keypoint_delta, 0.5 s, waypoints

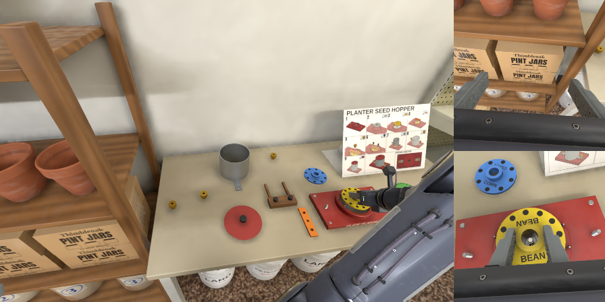R 486 608 477, -3 73 68, 100 0 4, 37. L -459 410 102, -17 57 80, 98 4 18, 110. Base. Camera 1548, 0 64 77, 100 0 0

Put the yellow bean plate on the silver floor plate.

R500518499536501501464500498 L500501501 B500500500
